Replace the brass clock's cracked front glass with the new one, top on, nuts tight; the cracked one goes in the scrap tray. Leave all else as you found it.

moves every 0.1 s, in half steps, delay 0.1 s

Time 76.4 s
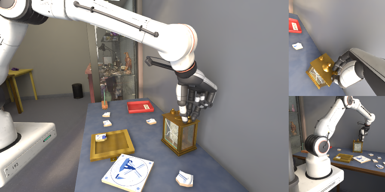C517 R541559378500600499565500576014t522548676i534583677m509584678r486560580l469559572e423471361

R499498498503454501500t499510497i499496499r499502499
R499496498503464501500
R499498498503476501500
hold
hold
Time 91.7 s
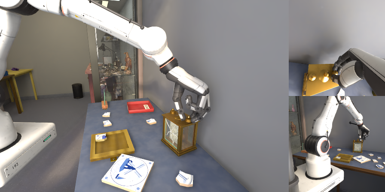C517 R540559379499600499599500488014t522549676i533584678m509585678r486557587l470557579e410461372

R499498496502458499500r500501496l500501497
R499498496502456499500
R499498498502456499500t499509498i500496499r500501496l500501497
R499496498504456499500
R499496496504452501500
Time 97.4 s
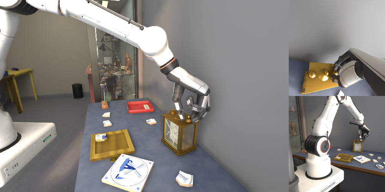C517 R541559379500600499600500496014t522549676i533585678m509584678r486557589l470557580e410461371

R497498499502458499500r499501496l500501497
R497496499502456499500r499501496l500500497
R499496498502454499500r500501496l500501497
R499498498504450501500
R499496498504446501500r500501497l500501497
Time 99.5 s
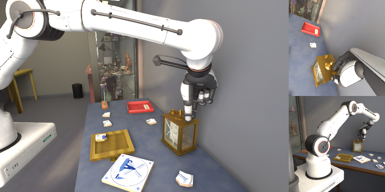C517 R541557378500600500542500591014t521549677i533585678m509584678r486561579l469560572e431480359

R497492499
R497484497500502500500
R499478492500504500500
R501472478500510500500
R504474461500516500500
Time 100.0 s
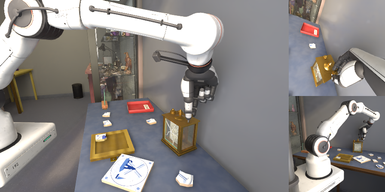C517 R541554377499600500544500590014t521549677i533585678m509584678r486561579l469560572e430479359

R509476440499524498500
R510482425499528498500
R513490409500532500500
R515498402500532500500
R515502400500534500500
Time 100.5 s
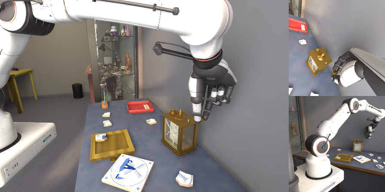C517 R544550358499600501565500576014t521549677i533585678m509584678r486561579l469560572e427477354

R513506407497534499500
R511522420497532499500
R509540438497532499500
R507562453497534499500
R504578469497534499500
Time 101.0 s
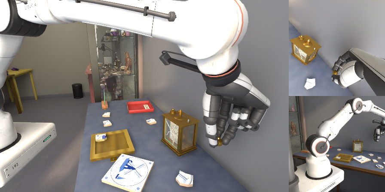C517 R548557336499600501585500552014t521549677i533585678m509584678r486561579l469560572e426478347

R502592480497532499500
R499598485497532497500
R499590490497530497500
R497580492497526499500
R499566496497518499500
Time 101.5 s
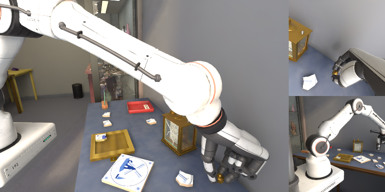C517 R549581330499600501597501524014t521549677i533585678m509584678r486561579l469560572e427479347

R499552498497512499500
R498534501
R499522503
R499512503499500498500
R498504501
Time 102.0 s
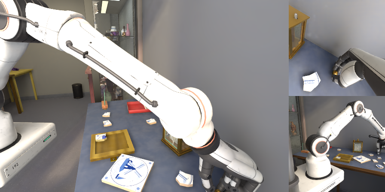C517 R549593329500600500599500516014t521549677i533585678m509584678r486561579l469560572e430482347

hold
R498500501
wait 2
Rt500504499i500498499m500498499
R498498501t500499500i500499500m500499500
Ri500501500m500501500
Rt500498500i500502500m500502500
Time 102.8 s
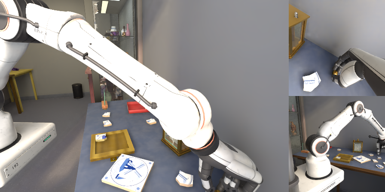C517 R549593329500600500599500516015t521549677i534585678m509584678r486561579l469560572e430482347

Rt500498500i500503500m500503500
Rt500497500i500503500m500503500
Rm500503500r500499502l500499502
R498494501t500493500i500504500m500506500
R498486501i500503500m500504500r500497508l501497507
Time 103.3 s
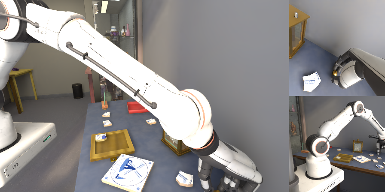C517 R549593329500600500599500516022t521545677i533589678m509588678r486561580l469559572e430482347

R498470501t500496500r500498506l501498504
R497452503500504500500t501500500l501498508
R496432508500506500500r500497505
R496412512500508500500t500501500l501499506
R496400512500510500500t500501500r500498504l500500503
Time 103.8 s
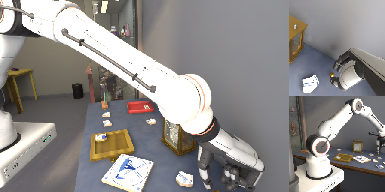C517 R549583330500600500599500514030t521540677i534591678m509592678r486557588l469556581e426477348

R494394515500510500500r500501502
R492398520499510503500r500501502l500500501
R491406529499512503500
R488422544500512500500r500501502
R481442561500512500500
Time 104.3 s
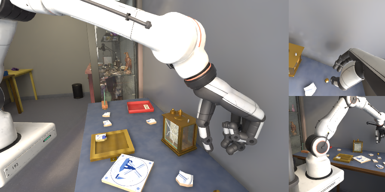C517 R547554336500600500600500502029t521541677i534592678m509592678r486556593l469556585e415465355

R476468580499512503500
R473484594499512503500
R470494603500512500500
R468496606500510500500
R468498606501510502500
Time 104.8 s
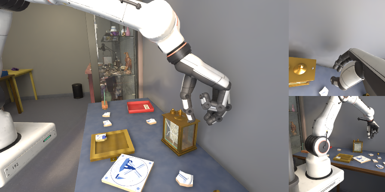C517 R541548358501600500600499492029t521541677i534592678m509592678r486557594l469556585e407459364

R470500605501512502500
R470500605500512500500
R470498603500512500500
R471500590501510502500
R476502573501508502500
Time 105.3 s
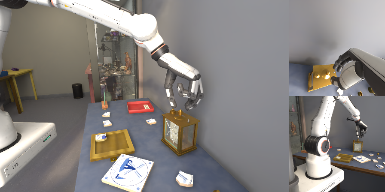C517 R533548389501600500598499480029t521541677i534592678m509592678r486557594l469556585e400456375

R484502552501506502500
R489502531502504499500
R494502513502502499500
hold
hold
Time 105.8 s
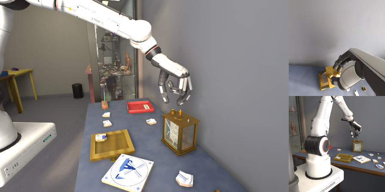C517 R530549400501600500597499475029t521541677i534592678m509592678r486557594l469556585e400456378

hold
hold
R499502498
R500510500
R500520500
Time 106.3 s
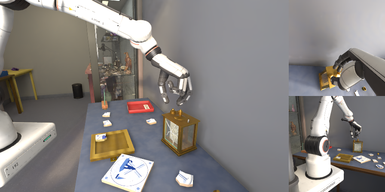C517 R530550400500600500597500475029t521541677i534592678m509592678r486557594l469556585e400456378

R500528500
R497530499
R497526499500500500500
R497518499
R497514499
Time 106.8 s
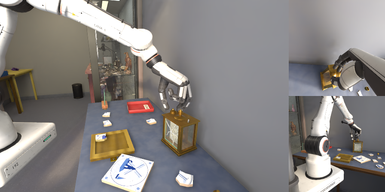C517 R530558400500600500597500475029t521541677i534592678m509592678r486557594l469556585e403457379

R497508499
R497504499
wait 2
Rt500503500i500497500m500497500
Rt500505500i500495500m500495500
Ri500495500m500495500
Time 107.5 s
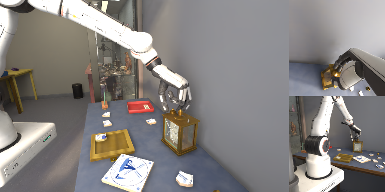C517 R530559400500600500597500476026t522543677i534590678m509590678r486557594l469556585e403458379

R499498498500498500500t500505500i500495500m500494500
Rt500504500i500495500m500494500
Rt500499500i500495500m500494500
R497498497t500499500i500495500m500500499
R497500497500498500500i500494500
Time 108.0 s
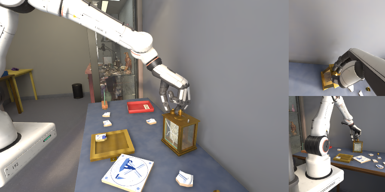C517 R531559400500600500597500476016t522546677i534583678m509584679r486557594l469556585e404458379

R497500499500490500500t500508498i500498499m500496498r499500499l501500499
R497498499500482500500t501513497i499496498m500492498r500500496l501500496
R495498497502472499500t501517495i498494497m500490497
R497498497502464499500i498493497r500500496l501501496
R497498499503460501500r500500496l501501496
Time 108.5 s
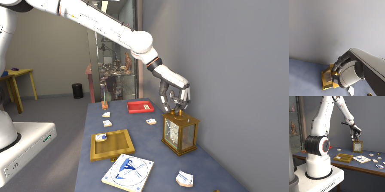C517 R530559400500600500600500493013t522548676i534582678m509583678r486557590l470556581e403457377

R497498499503460501500t500514496r500500496
R497498499502460499500r500501496l500501497
R497498499502460499500r500501496l500501497
R497498497502460499500
R497500499502458499500m499491496r499501496l500501497
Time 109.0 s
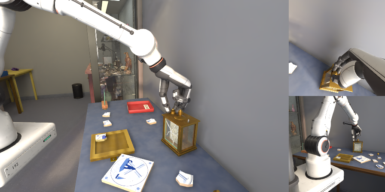C517 R530559400500600499596501527013t522548676i534581678m509583678r486558585l470557577e404458374

R499498498503456501500
R499498498503458501500
R499498498504466501500t499514496r500502498l500501498
R499498498504472499500
R499498498502480499500
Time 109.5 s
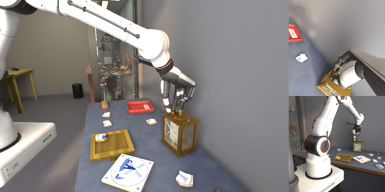C517 R530559400500600499580501561013t522548677i534581678m508582678r486559581l469559573e410461371

Rr499502499
hold
R497498499
R497498499500498500500
Rt498512496i499495498m500493497
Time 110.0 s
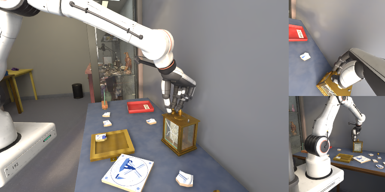C517 R530559399500600500574500568013t522548677i534581678m508582678r485561579l469559572e412462370

Rt498510497i499496499m500494497
Rt499507498i499497499m500496498
R499498498500502500500t500502500i500499500m500499500
R499496498500506500500t500499500i500500499m500501500
R497496499502514499500t500499500i500501500
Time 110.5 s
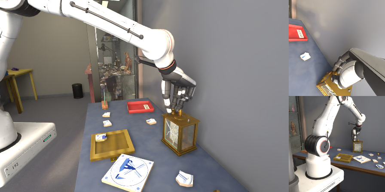C517 R530559400500600500574501567015t522547677i534582678m508583678r485561579l469559572e412462370

R497496499502524499500t500499500i500502500m500502500
R497496499500536500500t500498500i500503500m500502500
R497496499498544501500t500496500i500506500m500506500r500499502l500499502
R497498499497544499500r501496505l501498505
R498496501497542499500t499499500r500497509l502496506
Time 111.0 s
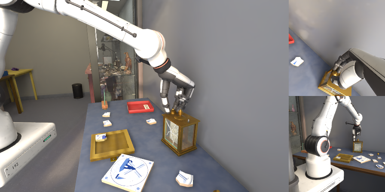C517 R530559399499600501591501542023t522543677i534587678m508588678r485560581l468559573e407459372

R496498501497540499500r500499506l501498507
R498496501497540499500r500500503
R497498499498540501500r500500503l500500504
R497496499497540499500i500501500
R498498501497540499500r500500503l501500503
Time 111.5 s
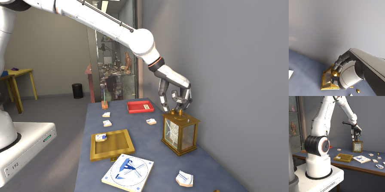C517 R530559400499600501600501504026t521543677i534589678m508590678r486558589l469556582e403457375

R498498501497538499500r500500503l501500502
R499498498497532499500r500500503
R499498498497524499500
hold
hold
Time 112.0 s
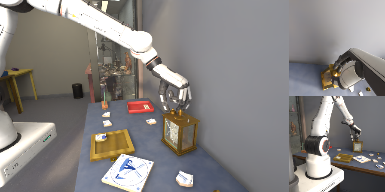C517 R530559400500600501597500475026t521543677i534590678m508590678r486558593l470556584e403457379

hold
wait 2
Rt500506499i500496500m501495499
hold
R497498499501498502500t500506500i500496500m500495500
Rt500499500i500495500m500496500
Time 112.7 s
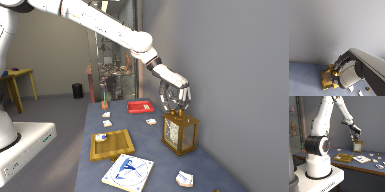C517 R530559400500600500597500476018t521547677i534586678m509586678r486558593l470556584e403458379

R497498499500498500500m500501500
R497500497500496500500i500495500m500501500
R497500497502486499500i500495500
R497498499502474499500t500503500i499499500m500498500
R497498497500466500500t501507499i499498499m500496499r500500498l500500498
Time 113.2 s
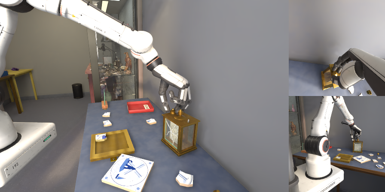C517 R530559400500600500599500487017t521546676i534582679m509586678r486558593l470556584e403457378

R497498497500462500500t501510498i499497498m500495498r500500496l501500496
R497498497502460499500i499495498r500500496
R497498497502460499500t500509497i499493498m500494498r500500496l501501496
R499498496502462499500r500500496l501501496
R499498498502462499500r500501496
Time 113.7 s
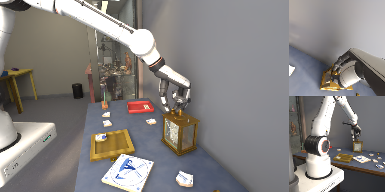C517 R530559400500600499598501520013t522549676i534582678m509584678r486557588l470556580e403457375

R499498496503458501500r500501496l500501497
R497498497503454501500m499496498r500501496l500501497
R497498499504452499500
R499498498504448499500r499501497l500501497
R499496496503442501500
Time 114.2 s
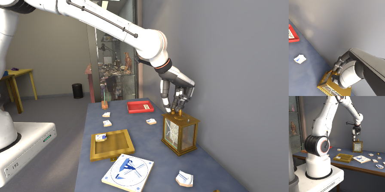C517 R530559400500600499578500562013t522548676i534581678m508583677r486558582l470558574e410461371

R499498496503438501500t499509498i499495498m500496499r499502498
R499498498503434501500
R499496496503438501500
R499498496503446501500r500502499l500501499
R499498498503456501500
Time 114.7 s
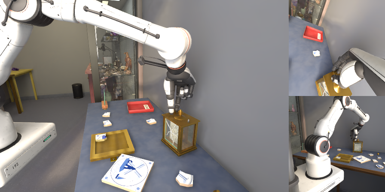C517 R530559399500600499537501593013t522549676i534581678m509583678r486560580l469559573e421469368

R499498498503466501500
R499498498501480502500
hold
hold
Rt499508498
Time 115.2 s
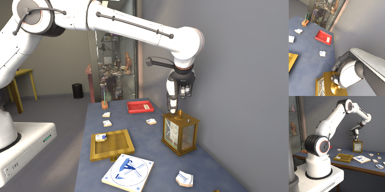C517 R530559399500600500516500599013t522548676i534581678m509583678r486561580l469560572e428477367

R499496498500504500500t500504499i499498499m500499499
R499496498500514500500t500499500i500501500m500501500
R497496499500526500500t500499500i500501500
R497496499500542500500t500498500i500502500m500501500
R497496499499552498500t500498500i500502500m500502500
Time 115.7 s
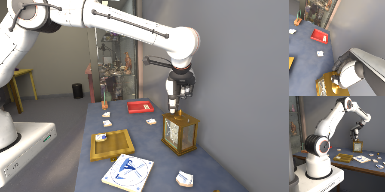C517 R530559399499600500531501595016t522547677i534583678m509585678r486561580l469560572e426474367

R497496499499558498500t500496500i500504500m500504500
R496498499499564498500t500497500i500506500m500505500r500497504l501498505
R496498501499564498500r500498504l500498504
R496496501499562496500r500497509l501497508
R497496499497556497500r500499505l500499505
